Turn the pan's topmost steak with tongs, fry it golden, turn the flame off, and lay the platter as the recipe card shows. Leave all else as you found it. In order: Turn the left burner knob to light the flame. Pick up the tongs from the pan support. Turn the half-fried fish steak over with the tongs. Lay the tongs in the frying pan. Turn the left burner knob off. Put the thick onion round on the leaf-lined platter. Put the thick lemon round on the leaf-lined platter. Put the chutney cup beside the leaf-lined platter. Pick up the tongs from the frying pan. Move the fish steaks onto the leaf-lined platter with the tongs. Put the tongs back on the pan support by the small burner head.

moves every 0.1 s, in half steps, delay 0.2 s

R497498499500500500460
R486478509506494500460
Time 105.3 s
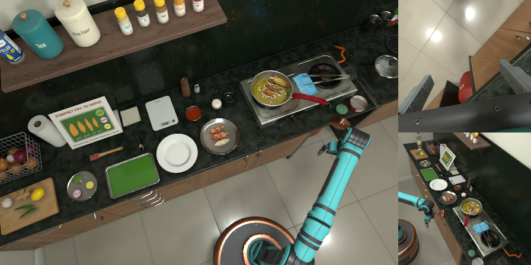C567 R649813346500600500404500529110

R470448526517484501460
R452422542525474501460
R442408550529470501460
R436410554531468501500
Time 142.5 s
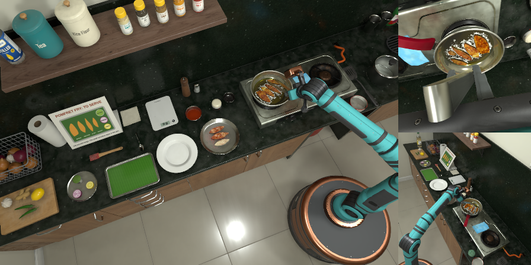C567 R605797429483587547406500465028

hold
R503496499499500502500
R498508512507504503490
R490528537519510507500
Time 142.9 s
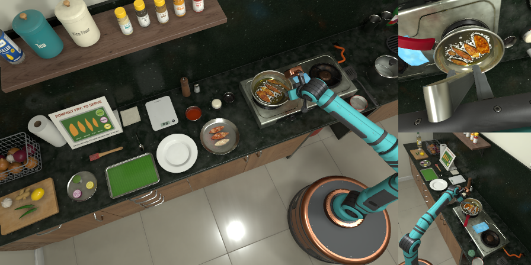C567 R605798429483587547406501465028

R484550562531514509491
R480560576537518511500
R479562579539518510500
R479562577538518511500
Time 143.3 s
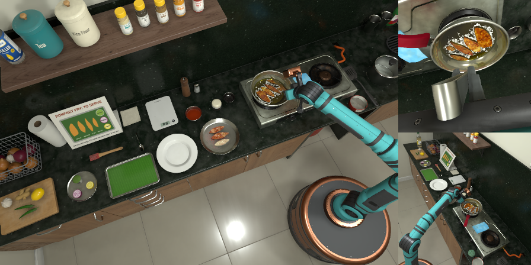C567 R603803436483581557404501470012

R482562568534516511500
R488566553529512509500
R493566531519508506500
R497566516
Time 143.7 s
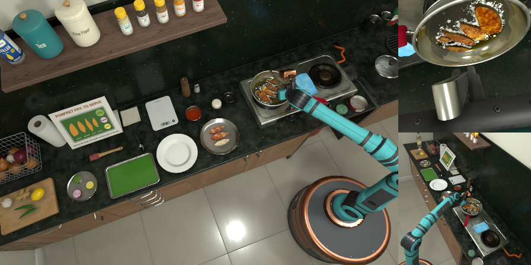C567 R599814448485566573402500480012

R501560504
R502552500
R502538498
R502522498
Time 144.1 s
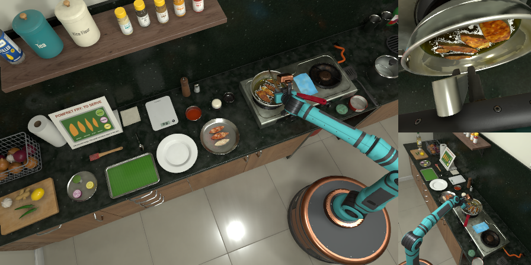C567 R598825451486561578401499483012

hold
hold
hold
R502496498500500498538
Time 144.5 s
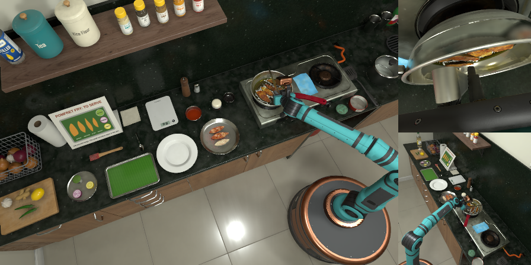C567 R598829451486561578401499483012

hold
hold
R504490499
R505464497494500499500
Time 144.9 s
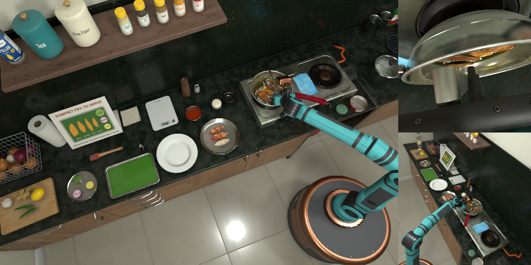C567 R598829451486561578401500483012

R505434493488500498500
R507422481486498498500
R512428464486496498500
R522452433490492498500
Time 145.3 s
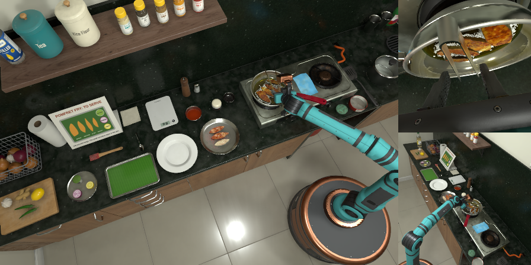C567 R598823451487564576401500483050

R531476406492490499500
R539496385494488499500
R541506374496488499500
R542510370496486499500
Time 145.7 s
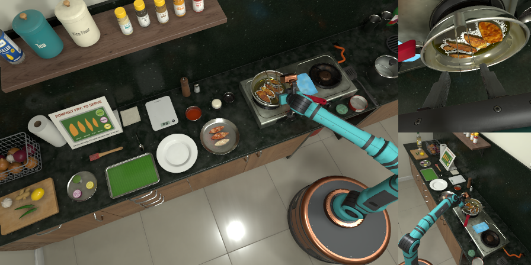C567 R602816440485569571402500479050

R543512368496486499500
R543512369496486499500
R543512375496486499500
R530508411
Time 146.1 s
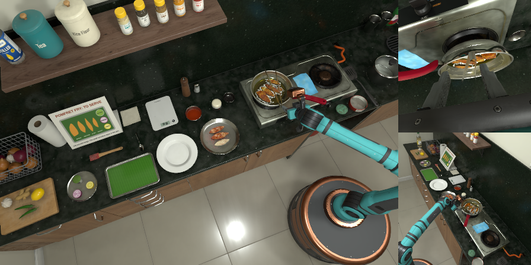C567 R608818419480570569404501471050

R516504451
hold
hold
hold
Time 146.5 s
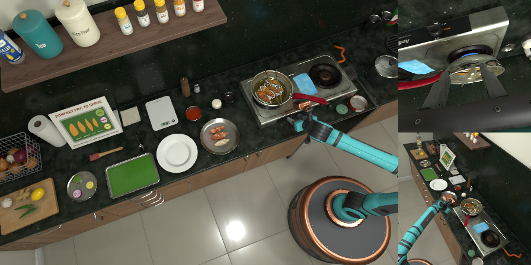C567 R613820405477571567406501466050

hold
R503496499
hold
hold
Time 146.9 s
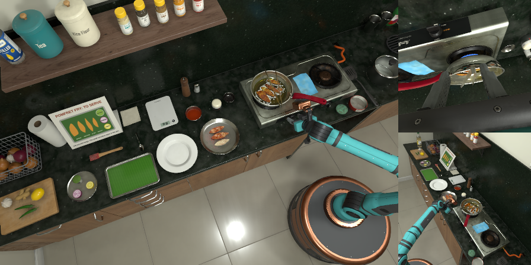C567 R613820405477571566406501466050

hold
hold
hold
hold
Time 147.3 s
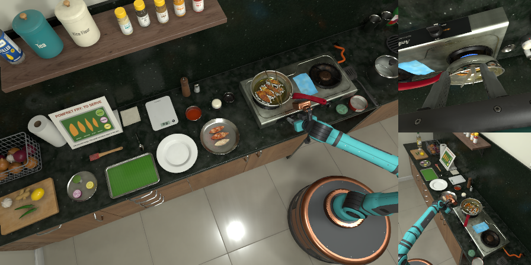C567 R613820405477571566406501466050

hold
hold
hold
hold
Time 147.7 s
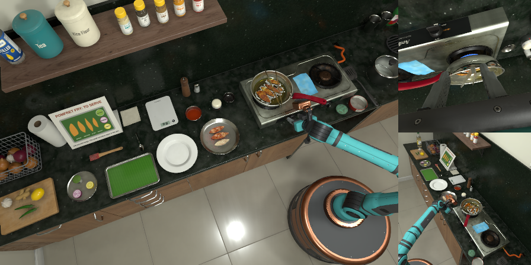C567 R613820405477571566406501466050

hold
hold
hold
hold
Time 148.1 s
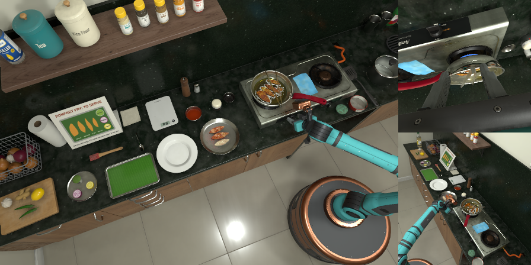C567 R613820405477571566406501466050

hold
hold
hold
hold
